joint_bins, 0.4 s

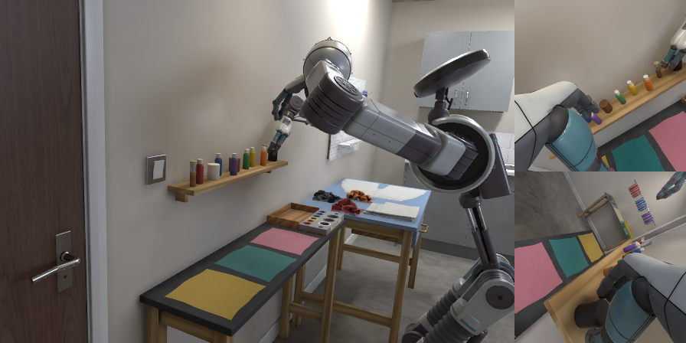R joints 110 46 -75 83 116 -72 -80, 813 -177 1183, 39 12 -92, -30 95 0, 60, tips 21 18 153, 30 98 154, 6 98 154. L joints 137 55 -77 123 86 -97 67, 576 173 1367, 0 0 -100, -100 0 0, 119, tips 21 14 152, 30 -130 154, 6 -130 154. Torso joints 486. Base. Camera 51 1520 1437, 44 -88 -19, -89 -46 6

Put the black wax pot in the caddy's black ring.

126 127 130 125 130 126 119 129 128 128 128 128 128 128 128 128 128 128 128 128 128 128 128 128 255 128 128 128 128 128 128 128 128 128 128 128 128 128
